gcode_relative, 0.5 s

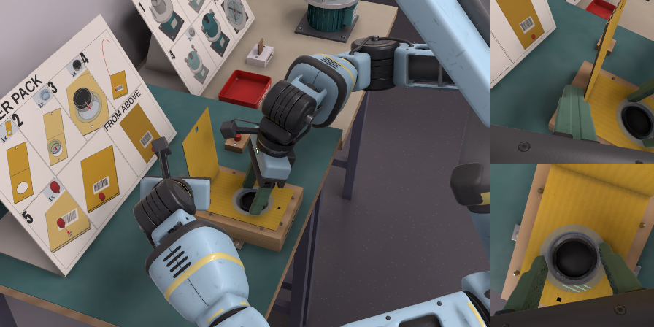R 537 37 53, 25 16 -96, 52 -85 -1, 60. L 647 94 105, 26 -80 -54, -95 -31 0, 0. Base. Camera 247 828 920, 26 -68 -68, -93 -36 0

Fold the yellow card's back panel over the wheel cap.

T1 G91 G1 X-22.8 Y-67.1 Z33.6 A0.2 B-1.1 C-6.3 S31.6
T2 G91 G1 X-27.5 Y-0.4 Z-5.1
